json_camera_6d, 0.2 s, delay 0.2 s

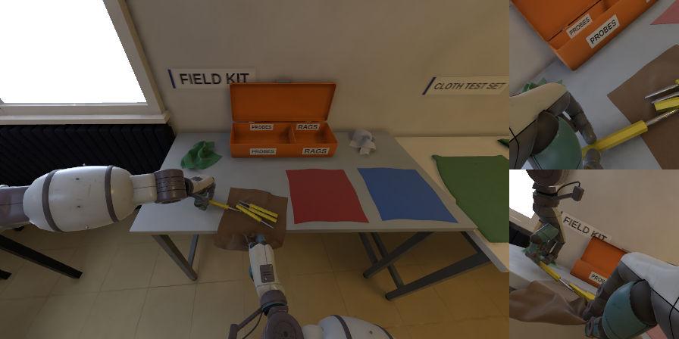R -1 260 607, -15 6 99, -1 -100 6, 0, tips 20 48 154, 31 63 155, 6 63 154. L -185 128 732, 0 71 70, -22 69 -69, 1, tips 25 -42 133, 27 -70 136, 8 -55 79. Base. Head 0 45. Camera 1447, 0 -71 -71
{"right": {"position": [-0.001, 0.260, 0.607], "rotation": [-0.989, 0.005, -0.150, -0.013, -0.998, 0.055], "gripper": 0.000, "thumb": [0.020, 0.048, 0.154], "index": [0.031, 0.063, 0.155], "middle": [0.006, 0.063, 0.154]}, "left": {"position": [-0.185, 0.128, 0.732], "rotation": [0.975, 0.154, -0.159, -0.221, 0.686, -0.693], "gripper": 0.001, "thumb": [0.025, -0.042, 0.133], "index": [0.027, -0.070, 0.136], "middle": [0.008, -0.055, 0.079]}, "base": [0.000, 0.000, 0.000], "head": [0.001, 0.786]}

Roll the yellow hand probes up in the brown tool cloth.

{"right": {"position": [-0.001, 0.260, 0.607], "rotation": [-0.989, 0.005, -0.150, -0.013, -0.998, 0.057], "gripper": 0.000, "thumb": [0.023, 0.066, 0.148], "index": [0.029, 0.050, 0.151], "middle": [0.007, 0.058, 0.152]}, "left": {"position": [-0.185, 0.128, 0.732], "rotation": [0.975, 0.154, -0.158, -0.221, 0.686, -0.693], "gripper": 0.000, "thumb": [0.025, -0.046, 0.131], "index": [0.028, -0.065, 0.134], "middle": [0.008, -0.055, 0.079]}, "base": [0.000, 0.000, 0.000], "head": [0.001, 0.786]}
